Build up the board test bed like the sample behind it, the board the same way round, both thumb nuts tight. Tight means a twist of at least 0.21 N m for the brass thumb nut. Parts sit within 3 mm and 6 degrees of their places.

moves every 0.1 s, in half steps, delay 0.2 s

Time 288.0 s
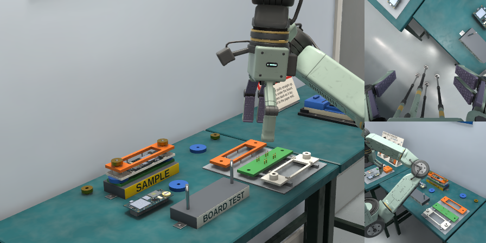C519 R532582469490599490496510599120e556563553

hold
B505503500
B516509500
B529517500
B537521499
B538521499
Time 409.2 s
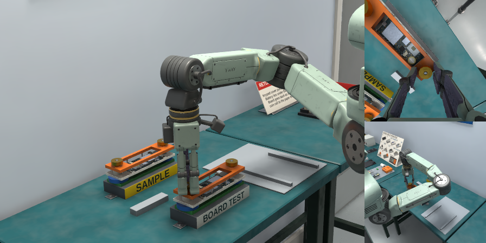C519 R499629520500600500529500404034e562583583

R500500500
hold
R500500500500500500500
hold
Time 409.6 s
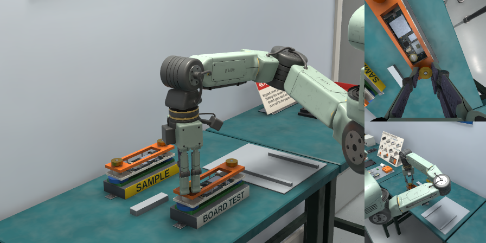C519 R499629520500600500533500406027e562583583

hold
R500500500500546500500
R500500500500594500500
R500500500500616500500
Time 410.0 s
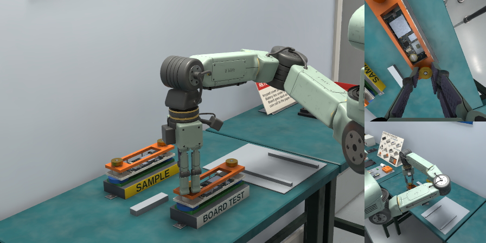C519 R499629520500600500531500405027e562582583

R500500500500616500500
R500500500500616500500
R500500500500614500500e507474493
R500500500500616500500e503486496
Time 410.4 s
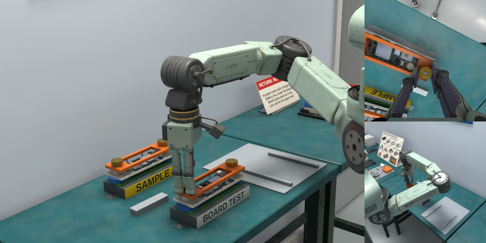C519 R499629520500600500450500413027e565573582

R500500500500618500500e498500500
R500500500500614500500e500500500
R500500500500614500500e498502500
R500500500500616500500e498498498
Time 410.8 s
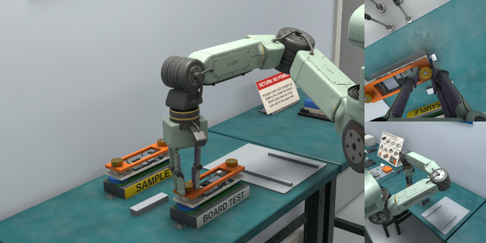C519 R499629520500600500402500480027e566572581

R500500500500616500500e498502500
R500500500500618500500e498498498
R500500500500616500500e498502500
R500500500500618500500e498500500
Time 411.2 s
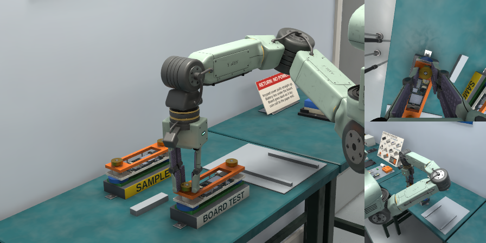C519 R499629520500600500420500560027e565572581

R500500500500616500500e502492498
R500500500500614500500e500496498
R500500500500614500500e500498498
R500500500500616500500e500502502
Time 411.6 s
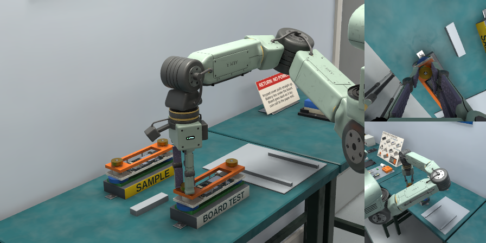C519 R499629520500600500492500600027e565571581

R500500500500618500500e500498500
R500500500500616500500e500502502
R500498500500616500500e502500500
R502498500498618500500e502504502
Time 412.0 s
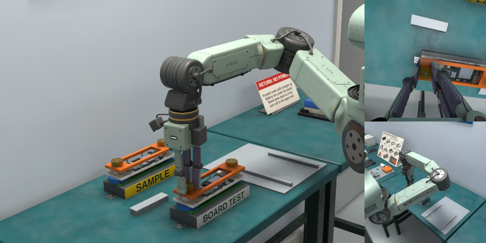C519 R499629520500600501569500572027e565571581

R500498498498610500500
R500498498500570500500e505482495
R501498496500532500500
R499498494
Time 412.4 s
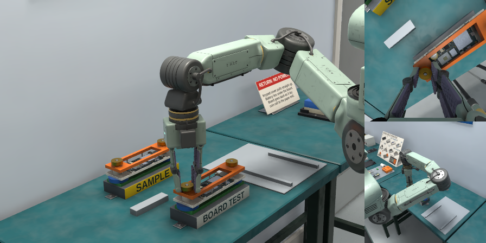C519 R499629521500600501600500500028e566570581

hold
R499498494498500500513
hold
hold
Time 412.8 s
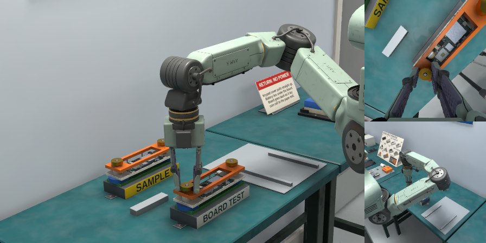C519 R499629521500600501600500496029e566570580

hold
hold
hold
R500476500500500502505
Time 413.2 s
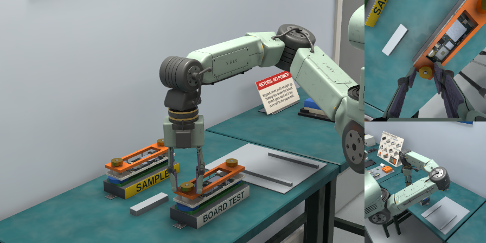C519 R499629520501600500600499496041e566570580

R500448500501496504516e507488497
R500420502504486511500e504504503
R498404502504476519519e509506506
R496402501510462531500e525494507
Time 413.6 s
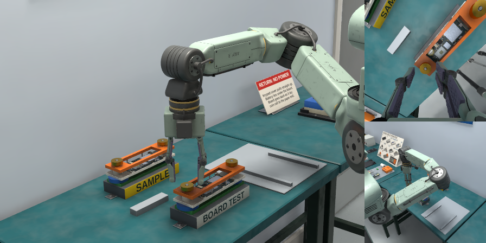C519 R499617520495600501600505503060e567569580

R498414502517452538511
R498432500522448541500
R496446501524448542510
R496458501527452538500
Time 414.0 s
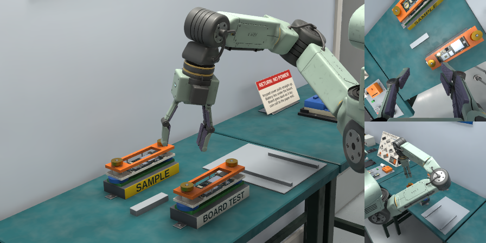C519 R498601520470595507590526533076e573568582

R496468501526460532500
R498482500516478520500
hold
hold
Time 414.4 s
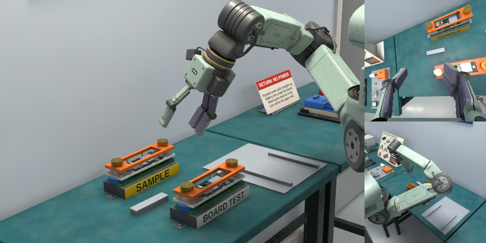C519 R498594520447584510570537562080e579570584

R500502500500500498500
hold
R500500500500500500500
hold
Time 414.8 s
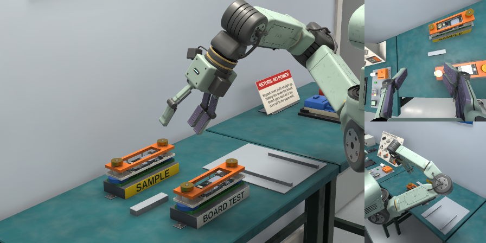C519 R497594520447584510570536562080e579570584

hold
hold
hold
hold
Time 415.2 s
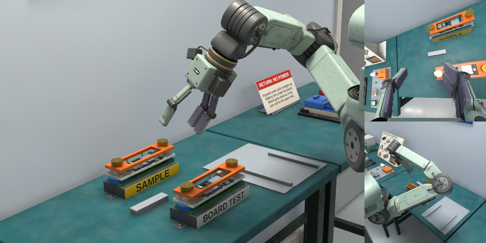C519 R497594520447584510570536562080e579570584

hold
hold
hold
hold
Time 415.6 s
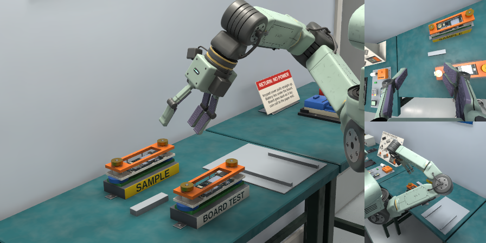C519 R497594520447584510570536562080e579570584

done
